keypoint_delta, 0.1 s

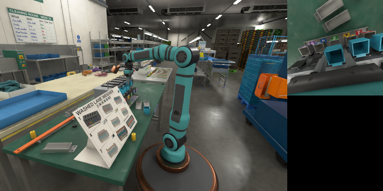R -127 327 1232, 0 100 0, -26 0 -97, 49. Base. Camera 531, 1 34 94, 100 -2 0

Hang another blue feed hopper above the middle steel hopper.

R499515501498501490503501509 B500500500
